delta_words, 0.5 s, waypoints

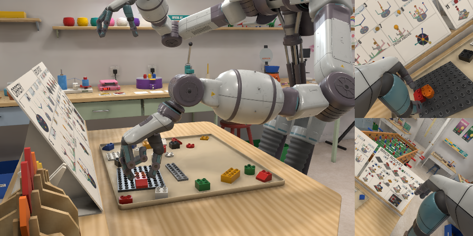R -247 -39 1478, 0 100 0, -90 0 -43, 119, tips 21 -14 152, 30 130 154, 6 130 155. L -99 341 850, -1 100 0, 97 1 25, 21, tips 22 -30 153, 23 -87 155, 9 -56 79. Camera 390, 0 22 98, 100 1 0

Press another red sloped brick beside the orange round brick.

R down 1t500500500i500500500m500500500 L left 3 up 11 near 52 ccw 21 tipright 1 open 2t500502500i499499500m500501513
